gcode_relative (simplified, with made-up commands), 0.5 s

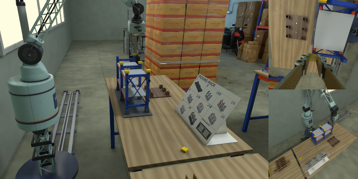R 784 97 348, 2 22 -98, -100 8 0, 26. Base. Camera 294 -1469 658, 28 89 -37, 96 -29 1

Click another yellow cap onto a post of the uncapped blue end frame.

G91 G1 X-2.1 Y6.1 Z-0.8 A-0.2 B0.0 C-0.5 S15.3
